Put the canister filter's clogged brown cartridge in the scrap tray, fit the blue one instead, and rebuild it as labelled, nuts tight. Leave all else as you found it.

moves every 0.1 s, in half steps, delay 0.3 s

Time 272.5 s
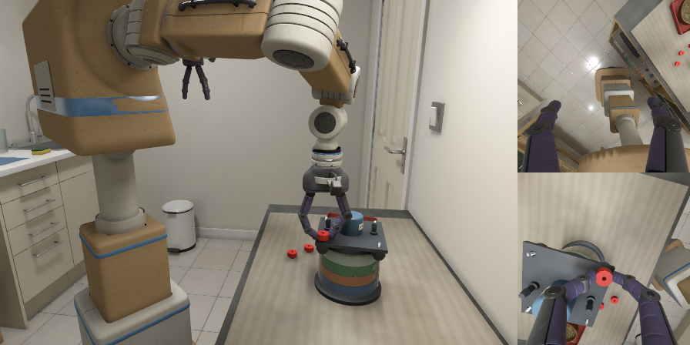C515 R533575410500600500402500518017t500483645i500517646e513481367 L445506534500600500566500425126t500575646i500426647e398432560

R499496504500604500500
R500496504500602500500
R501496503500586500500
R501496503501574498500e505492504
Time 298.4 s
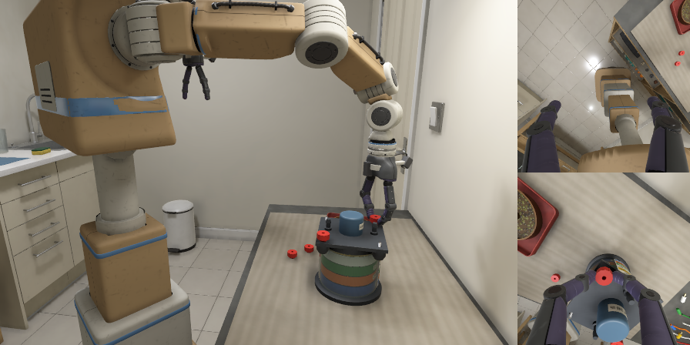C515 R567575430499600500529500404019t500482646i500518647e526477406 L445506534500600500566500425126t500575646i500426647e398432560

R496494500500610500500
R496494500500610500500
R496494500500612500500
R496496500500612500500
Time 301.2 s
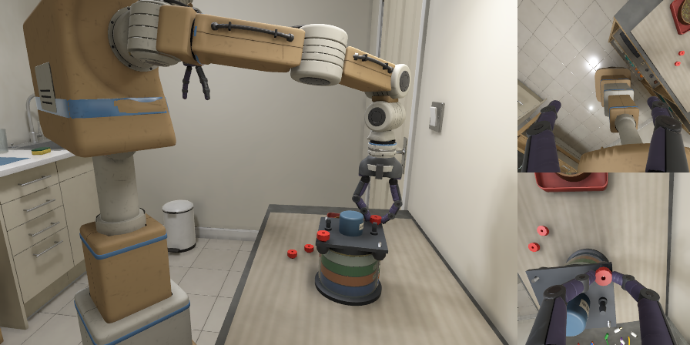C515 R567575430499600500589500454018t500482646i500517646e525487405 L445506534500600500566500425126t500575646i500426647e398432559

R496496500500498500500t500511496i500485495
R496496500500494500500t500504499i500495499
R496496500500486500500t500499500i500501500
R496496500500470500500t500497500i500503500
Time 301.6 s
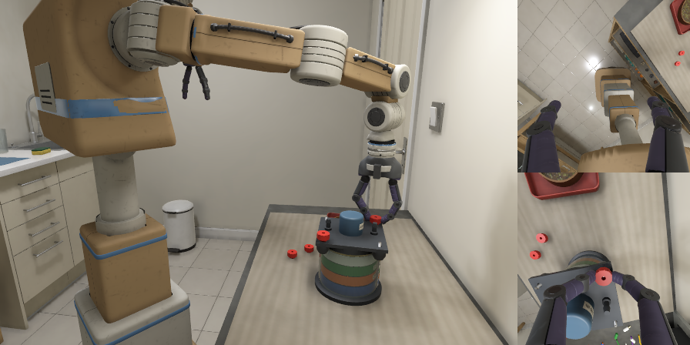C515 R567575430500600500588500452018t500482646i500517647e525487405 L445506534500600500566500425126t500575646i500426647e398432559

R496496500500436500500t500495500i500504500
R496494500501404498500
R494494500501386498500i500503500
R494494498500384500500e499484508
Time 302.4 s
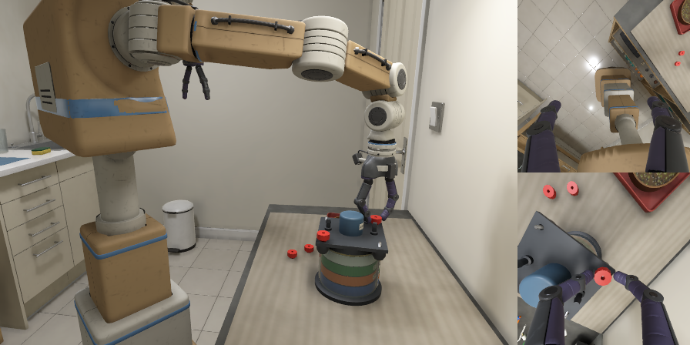C515 R567575431500600500583500556030t500476646i500523647e525484404 L445506534500600500566500425126t500575646i500426647e398432559

R494496498500384500500
R496496499500386500500e501484513
R496496500500386500500
R496494500501384498500
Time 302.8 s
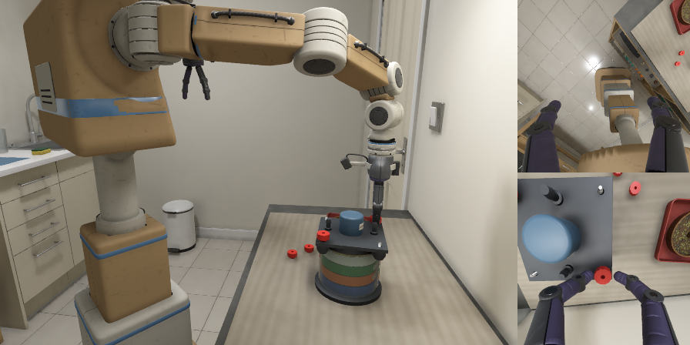C515 R567575430500600500510500600030t500476646i500523647e526481404 L445506534500600500566500425126t500575646i500426647e398432559

R496496500501386498500e501496509
R494496498500388500500e500504511
R496498500500384500500
R496498500501384498500e502504507
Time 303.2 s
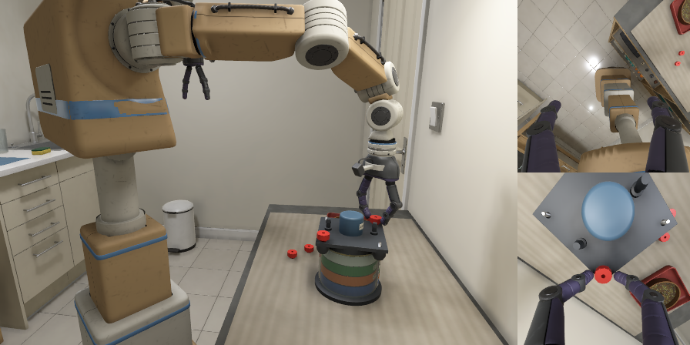C515 R568575431500600501432500573030t500476646i500523647e526478405 L445506534500600500566500425126t500575646i500426647e398432559

R496494500499384497500e500506506
R494496498498384499500
R496496500500386500500e500502513
R496496500501386498500e500504504
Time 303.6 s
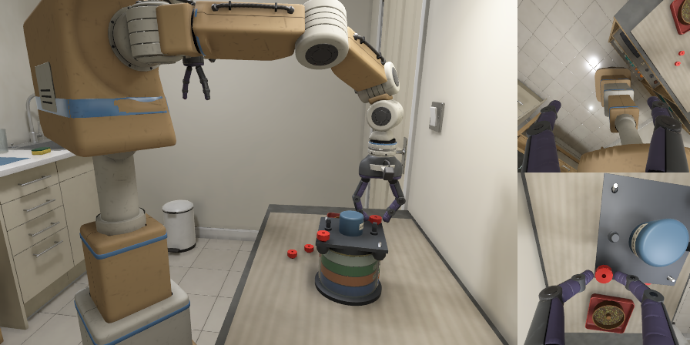C515 R567575431500600500400500495030t500476646i500523647e526478405 L445506534500600500566500425126t500575646i500426647e398432559

R496496499501386498500e501510503
R496496499500384500500
R494496498500384500500e501502509
R496494500501388498500t500506500i500494500
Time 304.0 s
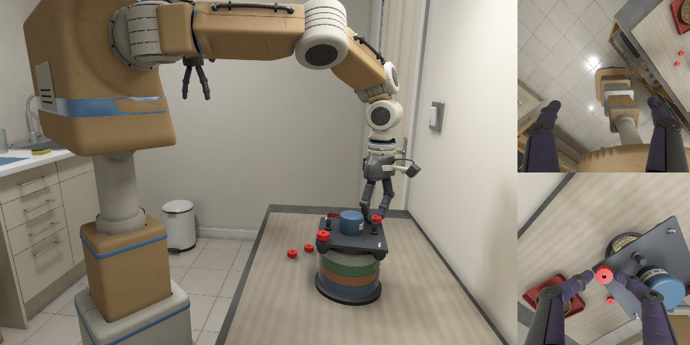C515 R567575431500600500438500422030t500476646i500523647e526478405 L445506534500600500566500425126t500575646i500426647e398432559

R496496499501406498500e500500506
R496496500500432500500t500506500i500494500
R496496500500462500500t500501500i500497499
R496496500500490500500t500508497i500486495
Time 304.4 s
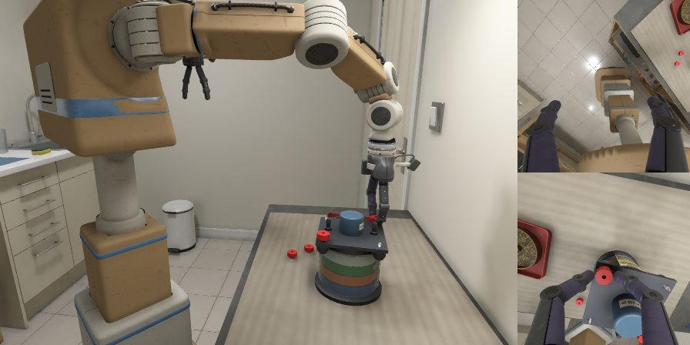C515 R567575431500600500512500401023t500480646i500520647e526477405 L445506534500600500566500425126t500575646i500426647e398432560

R496496499500510500500t500516493i500475488
R496496500500528500500t500522489i500467483
R496496500500562500500t500521490i500469484
R496496500500594500500t500521490i500469484
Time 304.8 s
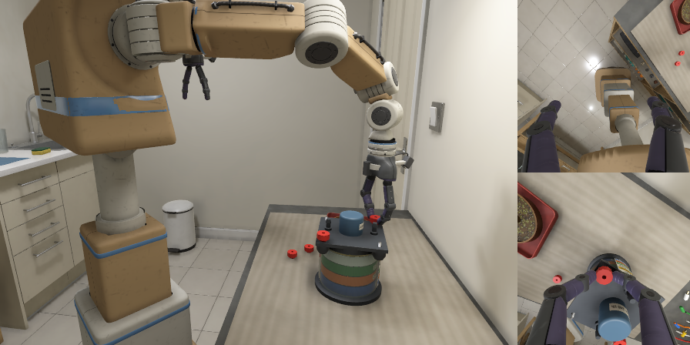C515 R567575430499600500525500403019t500483646i500518647e526477406 L445506534500600500566500425126t500575646i500426647e398432560

R496494500500608500500
R496496500500608500500i500468484
R496496500500610500500
R496494500500612500500
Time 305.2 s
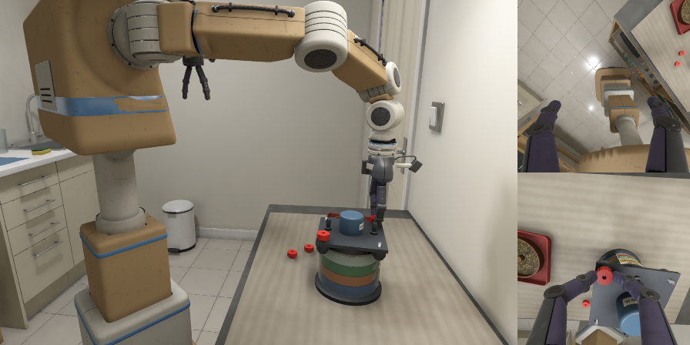C515 R567575430499600500466500406018t500483645i500517646e526480405 L445506534500600500566500425126t500575646i500426647e398432560

R496496500500610500500
R495496502500612500500
R495494502500610500500
R495496502500608500500
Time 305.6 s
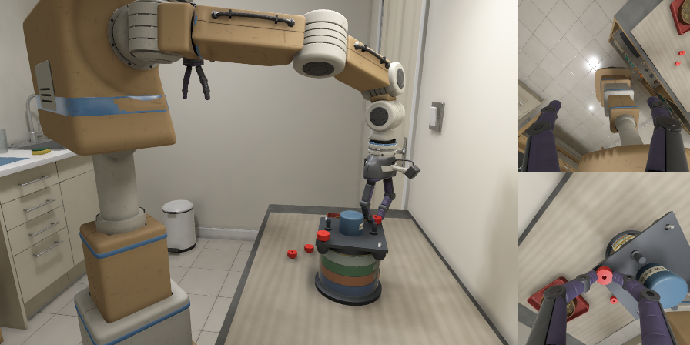C515 R568575430500600500408500461017t500484645i500518646e525483405 L445506534500600500566500425126t500575646i500426647e398432560

R495496502500612500500e503504510
R495494502500612500500
R495494502500608500500e501500509
R495496502502610501500
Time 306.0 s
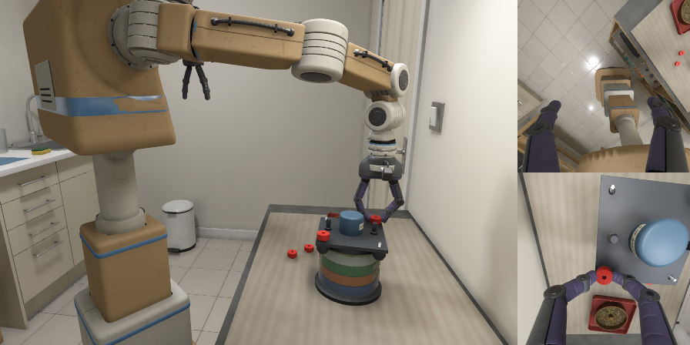C515 R567575430500600500409500542017t500483645i500517646e525485404 L445506534500600500566500425126t500575646i500426647e398432560

R495496502500608500500e497500508
R495496502500606500500
R497496503500592500500e498498510
R496496500500574500500
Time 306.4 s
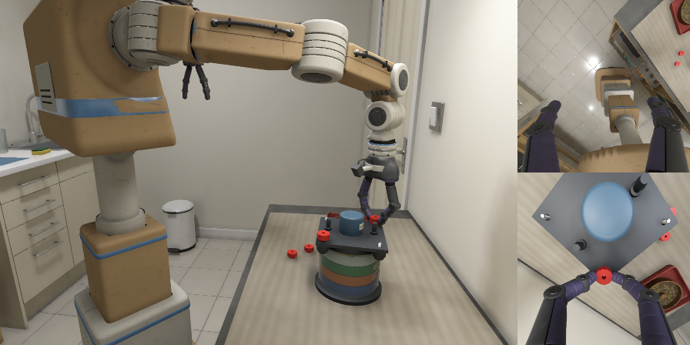C515 R567575430500600500467500594017t500483645i500517646e525485404 L445506534500600500566500425126t500575646i500426647e398432560

R496496500500568500500
R496496500500566500500e497498508
R496496500501564498500
R497496501501564498500
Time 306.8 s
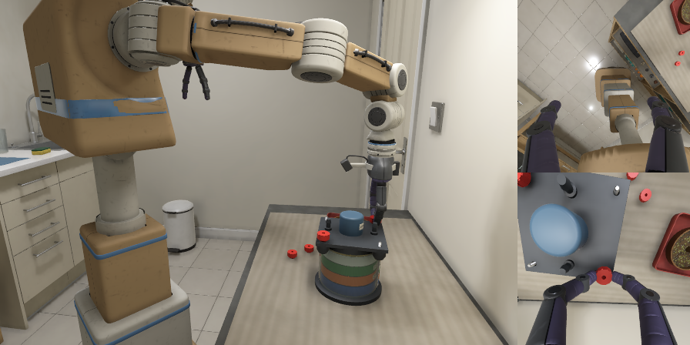C515 R567575430500600500528500596017t500483645i500517646e525486404 L445506534500600500566500425126t500575646i500426647e398433559

R497494501502566501500e502500511
R496494500502562501500
R496496500500538500500
hold
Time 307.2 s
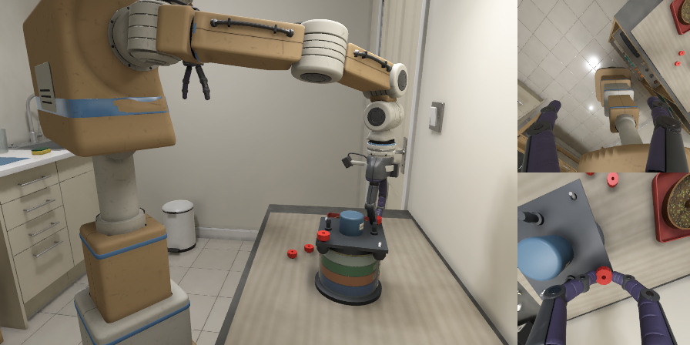C515 R567575430500600500569500572017t500483645i500517646e525485404 L445506534500600500566500425126t500575646i500426647e398432559

hold
Rt500516493i500476489
Rt500506498i500491497
R496496500500502500500t500499500i500501500
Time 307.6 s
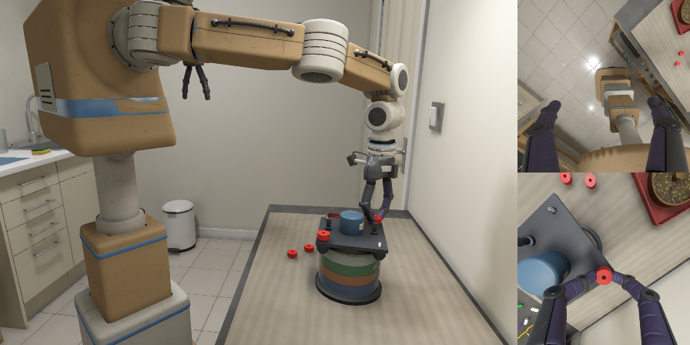C515 R567575430500600500580500560018t500483645i500517646e525486404 L445506534500600500566500425126t500575646i500426647e398432559

R496492500t500497500i500503500
R496472500500498500500t500496500i500504500
R493450502501490498500e505466493
R481442510501478498500i500503500e506452489
R466446522498466499500t500499500e502450494
R449460539498456499500e500458500
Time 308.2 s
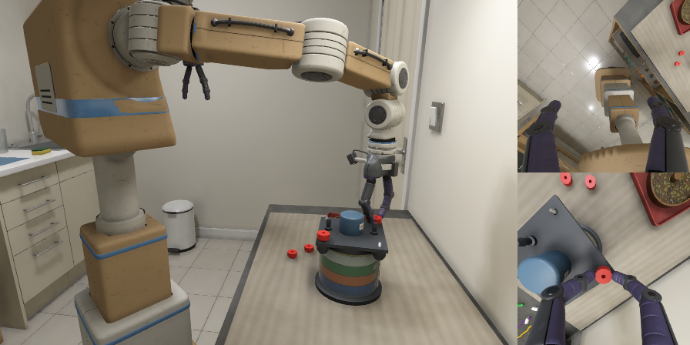C515 R568572431500600500579500561025t500479646i500520647e525482403 L445506534500600500566500425126t500575646i500426647e398432560

R434476550499450502500t500499500e501468509
R423492563499444502500
R419508570499440502500
R421524564499440502500
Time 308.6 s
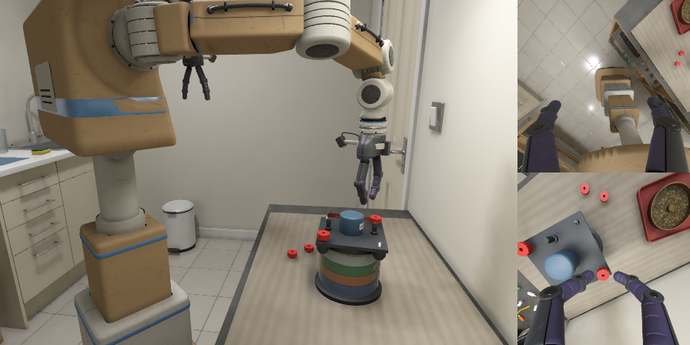C515 R560562437501600500560499580029t500477646i500523647e525473400 L445506534500600500566500425126t500575646i500426647e398432560

R432532556502446501500
R442542547502450501500
R451552540500452500500
R461564530500452500500
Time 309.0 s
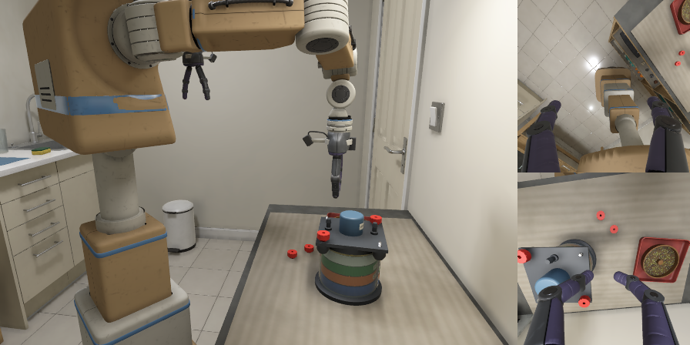C515 R544566451501600500520500598030t500477646i500523647e526474407 L445506534500600500566500425126t500575646i500426647e398432560

R470576523502448501500
R479580516502450501500
R488576508501454498500
R494566504501460498500
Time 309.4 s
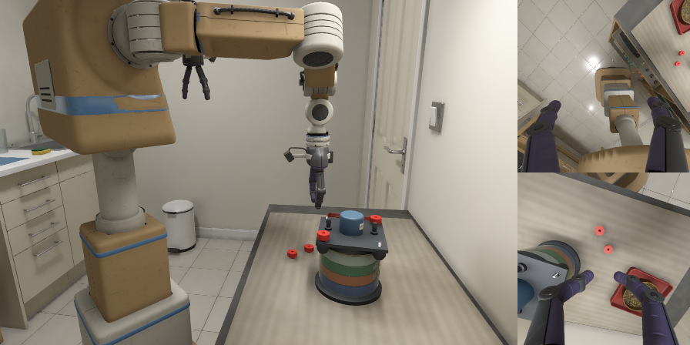C515 R535579459500600500483500599030t500477646i500523647e525482415 L445506534500600500566500425126t500575646i500426647e398432560

R496556500502466501500
R496544499502474501500
R498534499501482498500
R498522499501490498500
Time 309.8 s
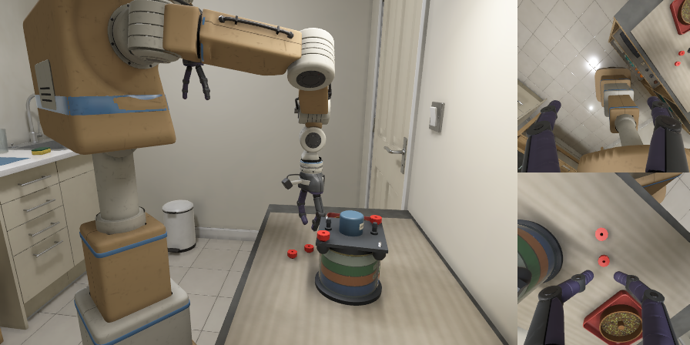C515 R533595461500600500453500588030t500477646i500523647e523490421 L445506534500600500566500425126t500575646i500426647e398432560

R496512499
R496504499
hold
R497496501
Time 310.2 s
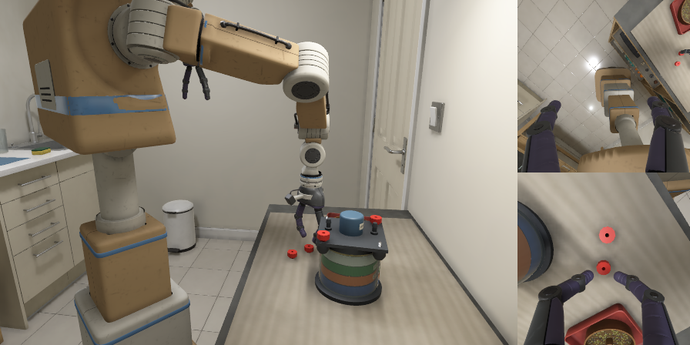C515 R533602461500600500442500582030t500477646i500523647e522494423 L445506534500600500566500425126t500575646i500426647e398432560

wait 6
R499496497
hold
hold
hold
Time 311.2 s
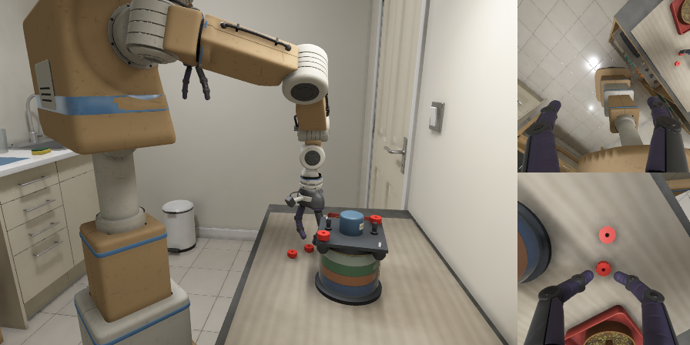C515 R533603461500600500443499582030t500477646i500523647e522494423 L445506534500600500566500425126t500575646i500426647e398432560

hold
R496498500
hold
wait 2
R496512499
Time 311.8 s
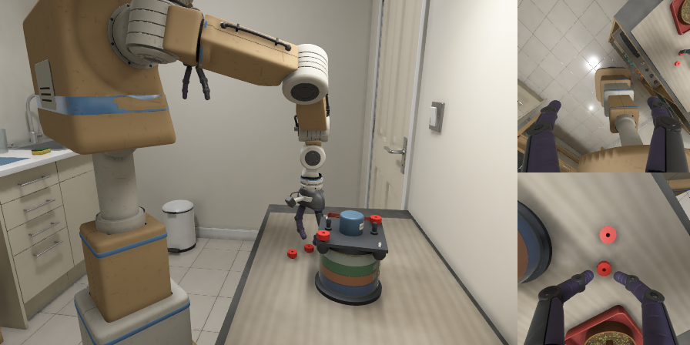C515 R534603461500600500443500582030t500477646i500523647e522494423 L445506534500600500566500425126t500575646i500426647e398432560

R494526498
R494528500
R496520500t500505500i500495500
R498508499
Ri500495500
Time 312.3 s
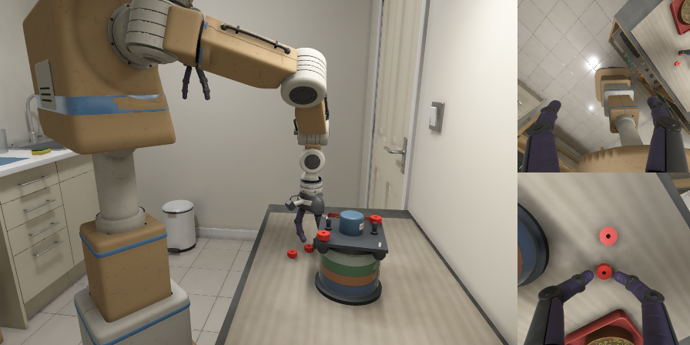C515 R533607460500600500443500582030t500477646i500523647e520498424 L445506534500600500566500425126t500575646i500426647e398432560

Rt500505500i500495500
Rt500503499i500495498
Rt500507497i500488495
Rt500511495i500481492
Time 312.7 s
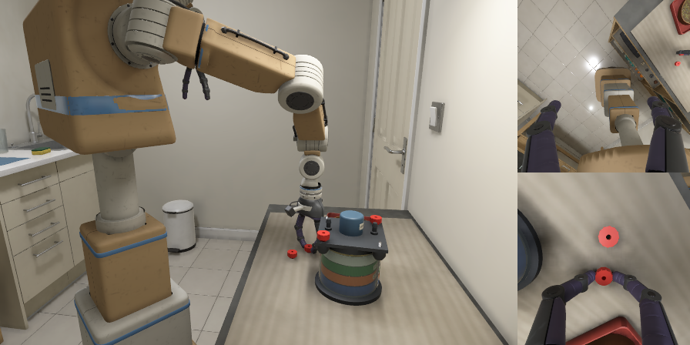C515 R533610460500600500443500582022t500481646i500519647e520499425 L445506534500600500566500425126t500575646i500426647e398432560

Rt500513495
Ri500482493
R496494500500496500500
R496476500500474500500t500511496
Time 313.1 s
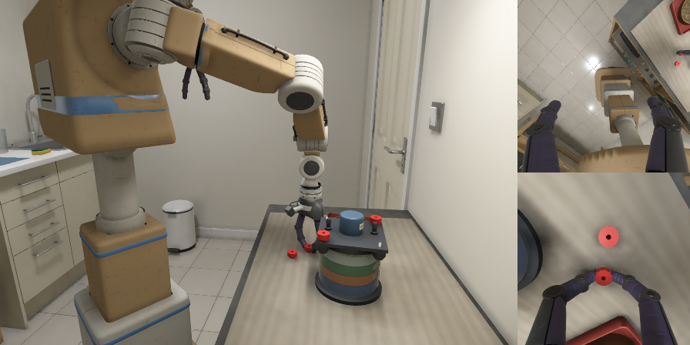C515 R533610460500600500443500582019t500482645i500517646e520499425 L445506534500600500566500425126t500575646i500426647e398432560

R498456499500448500500i500484494
R500448496501420498500
R498444495501400498500t500510496i500485494
R498444495498392499500e509462493
